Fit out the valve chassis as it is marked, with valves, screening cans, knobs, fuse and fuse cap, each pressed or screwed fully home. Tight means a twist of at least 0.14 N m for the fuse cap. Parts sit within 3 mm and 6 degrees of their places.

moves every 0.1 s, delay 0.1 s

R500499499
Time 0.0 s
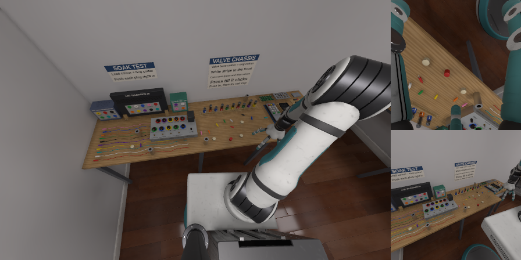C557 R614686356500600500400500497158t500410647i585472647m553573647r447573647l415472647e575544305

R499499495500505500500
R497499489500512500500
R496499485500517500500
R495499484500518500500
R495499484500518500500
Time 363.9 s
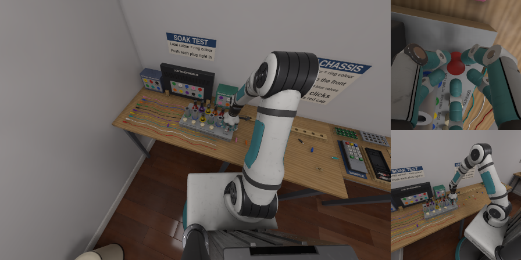C557 R555692384499600500412499452032t500476647i523493646m514519646r486519646l477492646e550548321

R501507499500494500500
R501503499
hold
Rt500501500
Rt500504500i496501500m498497500r502497500l503501500
Rt500505500m497496500l504501500
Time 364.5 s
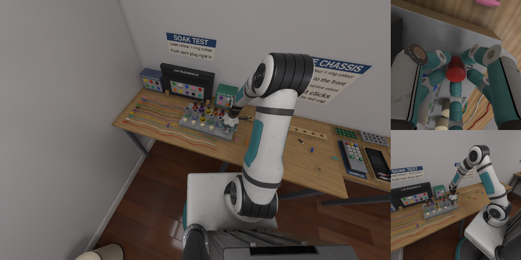C557 R555694383500600499417499445032t500476647i523493646m514519646r486519646l477492646e550550323

Rt500505500i496501500
Rt500505500i496501500m497496500r503497500l504501500
Rt500505500i496501500m499500500r502497500l504502500
Rt500500499i496502500r502497500l504502500
R500500499t500499499i498501500m500500499r500501500l499500500
Rt500507496i493502496m494492495r504494496l507502496
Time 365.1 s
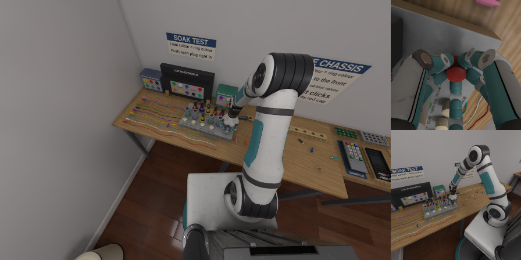C557 R555694383500600499417499445024t500481647i518494647m512517647r488516647l482494647e550550323

Rt500513494i486504491m490485491r509488492l514504491
Rt500515493i482506489m488483489r511485490l518506489
Rt500512495i486505492m491487492r508488493l514505492
Rr508489493l513505493
R500499499500503500500m490488492
R500500499500508500500t500513493i485505491m489486491r509487492l515506492
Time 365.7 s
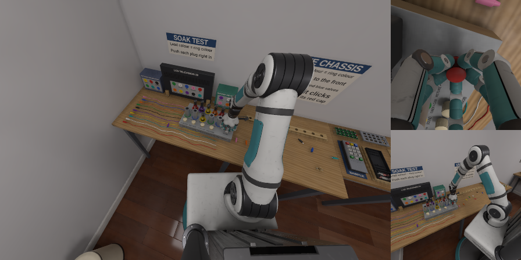C557 R555695383500600499416499445020t500483647i516495646m511515646r490515646l483494646e550550323

R500500499500524500500t500512493i486504492m489487491r509488492l514506492
R500500499500541500500t500514493i484505491m488485490r510486491l516506491
R500500499500550500500t500515492i482506489m487483488r511484489l518507489
R500500499500553500500t500516491i481506488m486482487
R500500499501554500500
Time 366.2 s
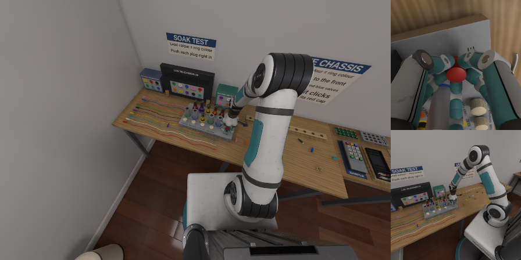C557 R555695383500600500400500504020t500483647i516495646m511515646r490515646l484494646e550550324

R500500499501554500500
R500500499500553501500
R500500500500553501500
R500500500500553500500
R500500500500553500500
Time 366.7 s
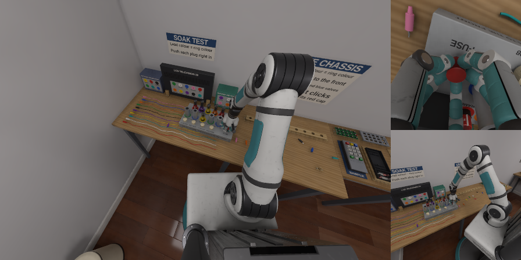C557 R555695383499600500449499586019t500483647i516495646m511515646r490515646l484494646e550550323

R501500500500553500500
R501500500500553500500
R501500500501553500500
R501500500501553500500
R501500500500553500500
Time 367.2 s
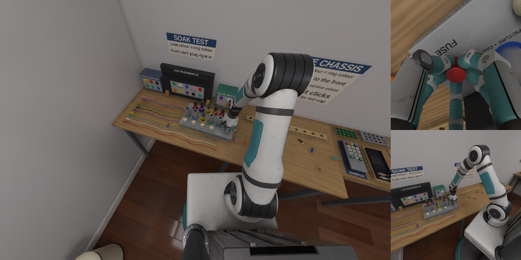C557 R555695383500600501543499590019t500483647i516495646m511515646r490515646l484494646e550550323

R501500500500553500500
R501500500500553500500
R501500499500553500500t500516490i482505489m485483487l518508489
R502500499500553500500
R502500499500553500500
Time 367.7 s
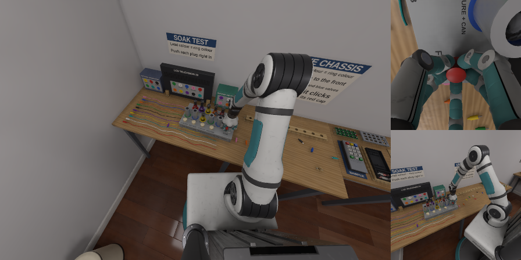C557 R555695383501600500599500515019t500484646i516495646m511515646r490515646l484494646e550550324

R502500499500553499500
R502500499500553499500
R502500499500553500500
R502500499501553500500
R502500499500553500500t500517490i483508490m483484487r508482489l518504490
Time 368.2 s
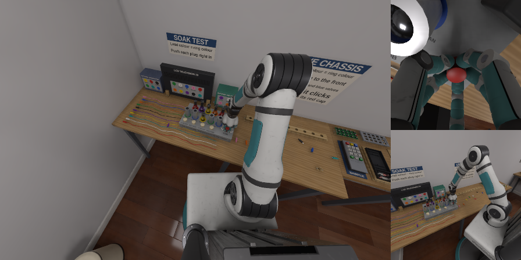C557 R555695384500600499568499426020t500483646i515492646m513514646r493517646l483498646e550550324

R501500498500552500500i486512491m482487488r505480489l519499490
R501499498500536500500i488515491m480489488r502478489l520495490
R501499498500515500500i488516491m479490488r500477489l520493490
Ri489519490m478492488r498476489l521491489
Ri490520490m477493488r497475489l521489489
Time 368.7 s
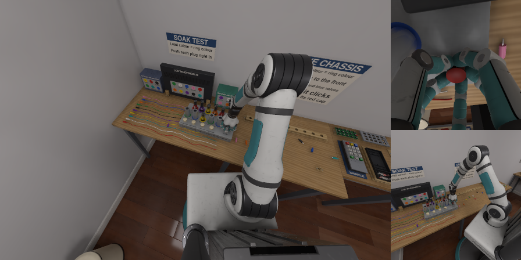C557 R555695383500600499514499401019t500484646i513489645m515510645r496518645l483501645e550550324

Rt501515492i489514492m483490490r502480491l519495491
Rt500506497i496507497m493496497r499491497l508498497
R501498499t500499500i500499500m500501500r499500500l499500500
Ri501500500r499500500
Rm499501500r499500500l499499500
Rt500500499i501501500m500501500r499500500
Rt500499500i502501500m501502500r498501500l499498500
Rt500496499i505500499m502504499r496503499l496497499
Rr496504499
Rm501502500r498502500
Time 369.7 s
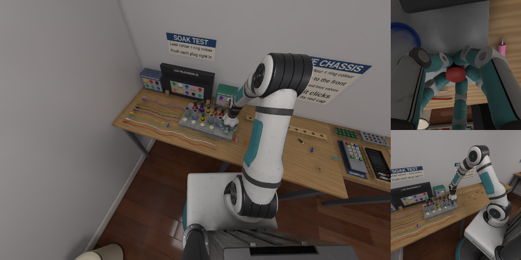C557 R555695383500600499513499401026t500480646i516487645m517512645r495521645l480500645e550550324

R501494499t500499500i503502501m499503501r497499501l499497501
R501483499t500499501i503504502m497504502r495497502l500496502
R500470499i503504502m497504501r495497501l500495502
R499457499500499500500i502503501m498503501r496498501
R498451498500495500500t500497500i504501500m501504500r496501500l498497500
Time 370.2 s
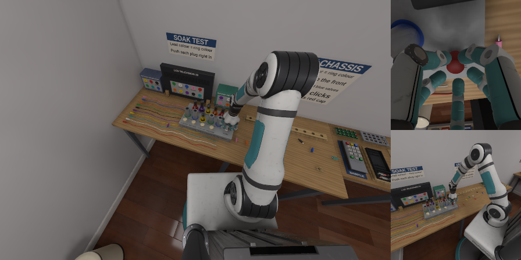C557 R555688383500600499513499401031t500476646i521490646m515517646r489521646l477495646e550546319

R494453497500489500500t500493500i507499500m503507500r495505500l494497500
R491460496500484500500t500490500i510498500m505509500r493508500l491496500
R490469496499481500500t500489500i511497500m506510500r493509500l489496500
R490477496499481500500t500489500i512497500m507510500r492510500l489496500
R490482496500481500500t500489500i512496500m507510500r493510500l488496500
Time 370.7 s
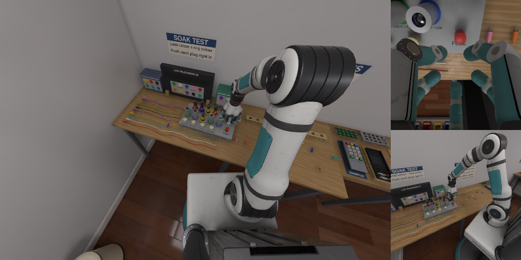C557 R551666382501600499535499406049t500467647i530490646m519526646r481526646l469490647e547537305

R489484496500481500500t500489500i512496500m507510500r493510500l488496500
R489486495500481500500t500489500i512496500m507510500r493510500l488496500
R490487496500482501500t500488500i512496500m507510500r493510500l489496500
R490488495500482501500t500488500i511496500m507510500r493510500l489496500
R490489495500481500500t500488500i511496500m507510500r493510500l489496500
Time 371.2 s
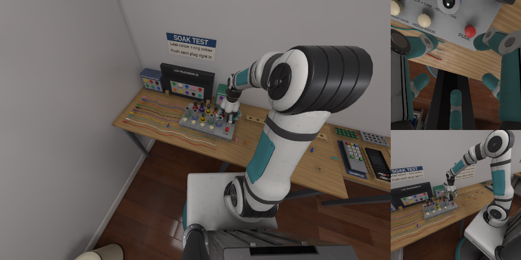C557 R545658380501600500565499424084t500450647i548485647m529540647r471541646l452485647e545535298

R490490495500481500500t500489500i511496500m507510500r493510500l488496500
R490491495500481500500t500489500i512496500m507510500r493510500l488496500
R490492496500481500500t500489500i512496500m507510500r493509500l488496500
R490492496500482500500t500489500i512497500m507509500r493509500l489496500
R490493495500482500500t500489500i511497500m507509500r493509500l489496500
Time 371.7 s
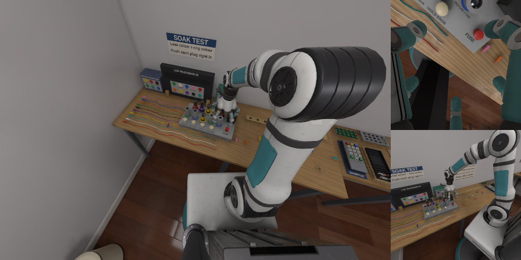C557 R539653378501600500587499452120t500432647i564479647m539555647r461555647l435479647e544533294

R490493495500481501500t500489500i511497500m507509500r493510500l489496500
R490493495500481501500t500488500i511496500m507510500r493510500l489497500
R490493496500482500500t500490500i511496500m507509500r493509500l489497500
R490494496500482500500t500493500r495506500
R490494496500481500500
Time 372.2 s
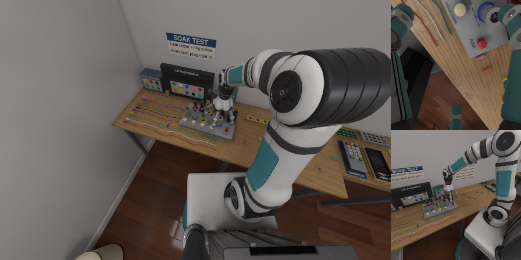C557 R533649376501600500599499484157t500413647i582473647m551570647r449570647l418473647e543532291

R490494495500481500500
R490493495500481500500
R490494495500482500500
R490494495499482500500
R491494495499481501500
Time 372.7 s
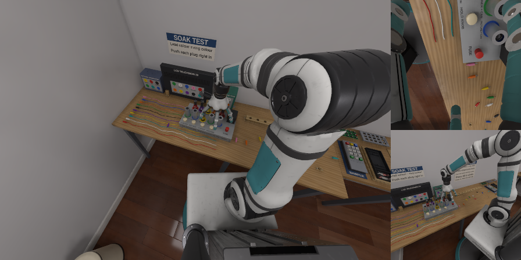C557 R527647374501600501598499520158t500410647i586472647m553573647r447573647l414472647e542532288

R490494496500481501500
R490494496500482500500
R490494495500482500500
R490494495500481501500
R491494495500481501500
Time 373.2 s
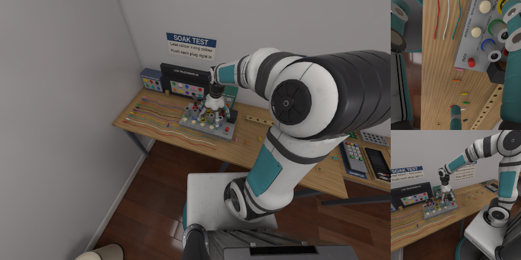C557 R521644372501600500585499552158t500410647i586472647m553572647r447573647l414472647e541531286

R491494496500482500500
R490493496500482500500
R490493496500481500500
R490494495500481500500
R490494495500481500500
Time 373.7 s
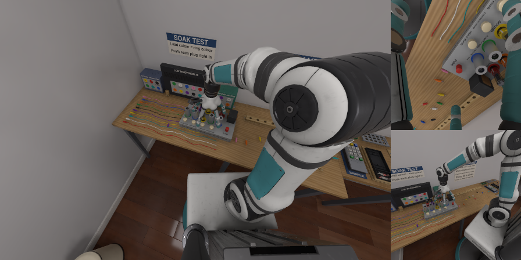C557 R516641370501600501562499578158t500410647i586472647m553572647r447573647l414472647e541531283

R491494496500482501500
R491494496500482501500
R490494495500481500500
R490494495500481500500
R490494496500482500500
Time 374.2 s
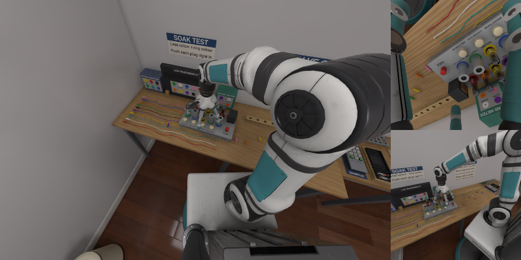C557 R510638368500600501531499595158t500410647i586472647m553572647r447573647l414472647e540530282

R491494496500483500500
R493495496500486500500
R497497497500492501500
R500498499
hold
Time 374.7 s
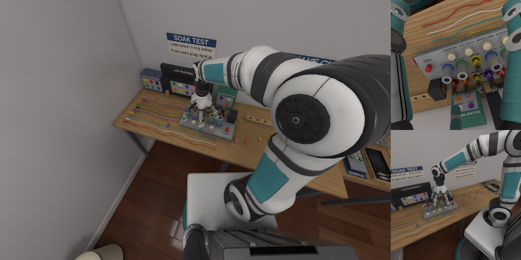C557 R505636367500600501504499600158t500410647i586472647m553572647r447573647l414472647e540530280

hold
hold
hold
hold
hold
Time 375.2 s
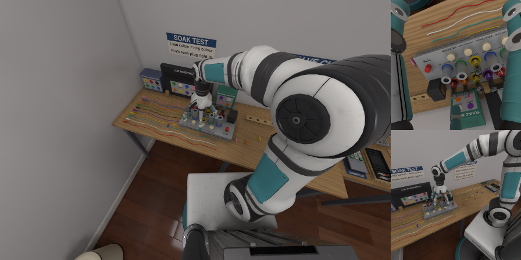C557 R505636367500600501504499600158t500410647i586472647m553572647r447573647l414472647e540530281

hold
hold
hold
hold
hold
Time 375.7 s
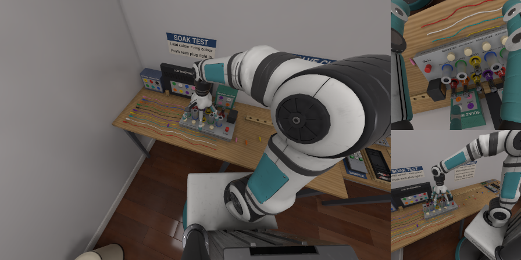C557 R505636367500600501504499600158t500410647i586472647m553572647r447573647l414472647e540530281

done
